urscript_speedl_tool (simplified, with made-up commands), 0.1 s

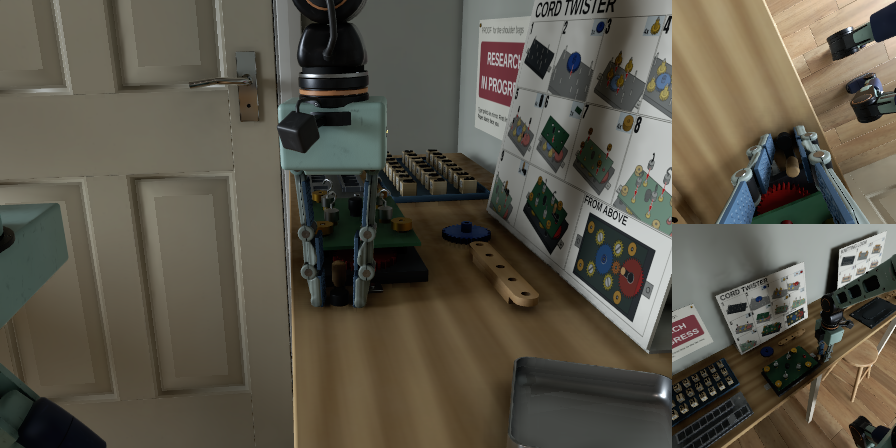R -2 239 558, 0 100 0, -99 0 11, 30. Base. Camera 261, -1 30 95, 100 2 0

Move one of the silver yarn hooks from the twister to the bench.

speedl(in_tool([0.002, 0.004, -0.033, 0.00, 0.00, 0.00]), a=5)
rq_move(196)
set_base([0.000, 0.000, 0.00])
